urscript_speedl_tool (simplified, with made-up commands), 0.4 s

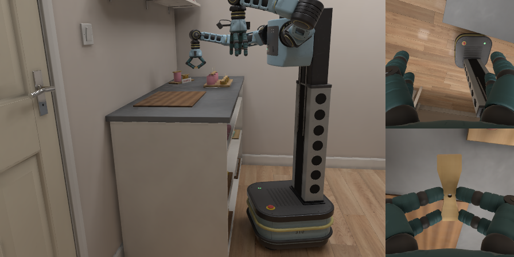R 15 216 2183, 0 100 0, 100 0 -8, 11, tips 19 -13 108, 19 14 108, -19 18 108, -19 -17 108. L 192 75 1443, 0 100 0, -6 0 100, 112, tips 19 66 131, 19 -66 131, -19 -66 131, -19 66 131. Base. Camera 1171, -1 27 96, 100 4 0

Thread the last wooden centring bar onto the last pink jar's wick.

right: speedl(in_tool([-0.001, 0.001, 0.000, 0.00, 0.00, 0.00]), a=5)
right: rq_move(240)
right: set_thumb([0.000, 0.000, 0.000])
right: set_index([0.000, 0.000, 0.000])
right: set_middle([0.000, 0.000, 0.000])
right: set_ring([0.000, 0.000, 0.000])
left: speedl(in_tool([-0.001, -0.001, 0.000, 0.00, 0.00, 0.00]), a=5)
left: rq_move(0)
left: set_thumb([0.000, 0.000, 0.000])
left: set_index([0.000, 0.000, 0.000])
left: set_middle([0.000, 0.000, 0.000])
left: set_ring([0.000, 0.000, 0.000])
set_base([-0.091, -0.081, -0.342])
